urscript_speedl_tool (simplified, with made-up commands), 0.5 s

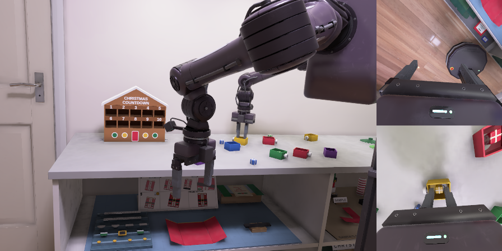R 295 331 1456, 0 100 0, 89 0 -47, 26. L 31 300 704, 0 100 0, 67 0 74, 110. Base. Camera 372, 1 20 98, 100 -6 0

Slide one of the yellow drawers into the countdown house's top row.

right: speedl(in_tool([0.061, 0.055, -0.066, -0.06, 0.11, 0.11]), a=5)
right: rq_move(167)
left: speedl(in_tool([0.000, 0.000, 0.000, 0.00, 0.00, 0.00]), a=5)
left: rq_move(0)
set_base([0.000, 0.000, 0.000])
